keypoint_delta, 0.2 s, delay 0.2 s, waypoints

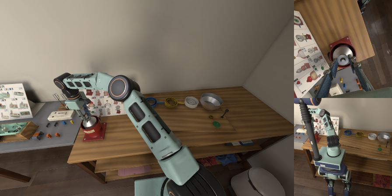R -403 570 443, 0 100 0, -3 0 -100, 39. Base. Camera 760, 0 67 74, 100 0 0

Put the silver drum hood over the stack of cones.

R500499500500501518499500480 B499500500
